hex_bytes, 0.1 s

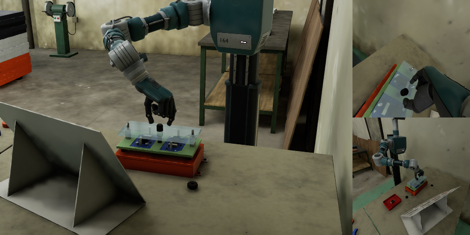R -49 481 1192, -1 100 -1, 95 0 -30, 26, tips 14 18 124, 15 75 125, 7 43 74, -9 40 66, -21 39 59. Base. Camera 624, 0 37 93, 100 0 0

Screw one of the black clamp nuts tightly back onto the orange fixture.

7798AD7ED80F802921BA6800800800800800800800800800800800800800800800800800800
